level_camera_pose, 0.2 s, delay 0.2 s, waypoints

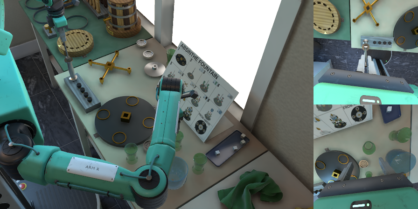R 65 1009 768, 3 100 2, 46 0 -89, 80. L -403 879 1138, 0 100 0, 46 0 -89, 7. Base. Camera 1174, 1 76 65, 100 -1 0
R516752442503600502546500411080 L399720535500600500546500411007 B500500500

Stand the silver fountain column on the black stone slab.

R524761441515598508546500411080 L409709530500600500556500417000 B500499500
